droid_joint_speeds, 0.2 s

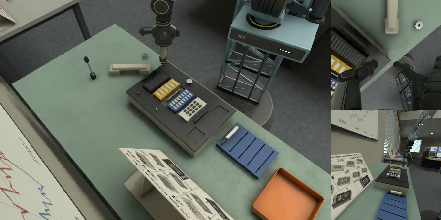R joints 3 24 -44 128 28 37 87, 428 -324 123, 0 0 -100, -90 -44 0, 41, tips 0 -34 176, 30 125 157, 0 31 178, -30 125 157. Torso joints 480. Base. Camera 1115 100 899, -46 -30 -84, -50 87 -3

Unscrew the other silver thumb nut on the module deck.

[-0.65, -0.01, -0.39, 0.11, 0.14, 0.05, 1.40, 0.73, 0.000, 0.000, 0.000, 0.000, 0.000, 0.000, 0.000, 0.000, 0.000, 0.000, 0.000, 0.000, 0.000, 0.000, 0.000, 0.00]
